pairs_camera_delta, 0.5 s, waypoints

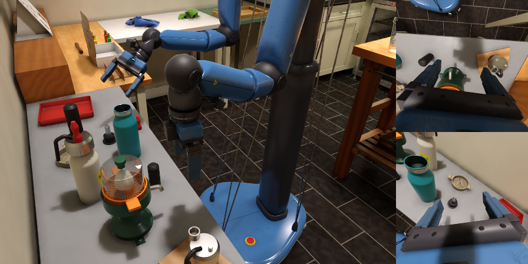R -287 -162 1066, -53 81 -24, -85 -53 8, 94. L -27 70 726, 1 84 55, 35 51 -79, 94. Base. Camera 640, -1 -83 -55

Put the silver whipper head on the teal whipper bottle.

R: position x=+3 y=+0 z=-3 rotation rx=+0.2 ry=-0.1 rz=+0.2 | L: position x=+3 y=+1 z=-2 rotation rx=+0.1 ry=-0.1 rz=+0.1 | base forward=-45 left=+69 turn_left=-2.5
